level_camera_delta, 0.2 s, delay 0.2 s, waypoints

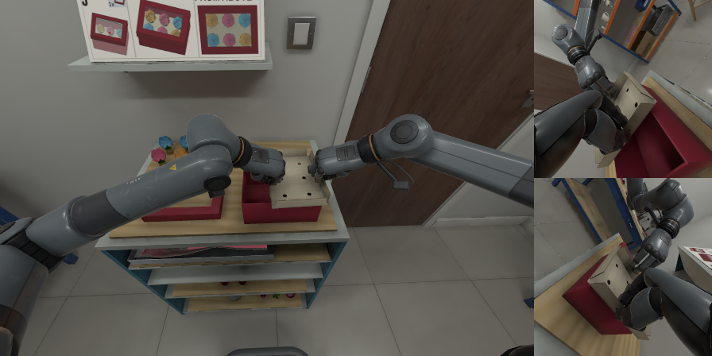R 147 392 394, -12 90 41, -99 -11 -5, 0, tips 16 39 123, 24 50 124, 6 51 123, -13 40 63. L 6 387 379, 3 91 41, -100 6 -6, 0, tips 17 -38 122, 24 -51 124, 6 -50 123, -14 -43 56. Base. Head -2 45. Camera 523, 0 71 71, 100 0 0

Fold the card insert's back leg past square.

R500500500t506535481i498481490m500485491r500501496 L497498500501500494500t501495498i500502499m500502499r500500500 B500500500 E502500
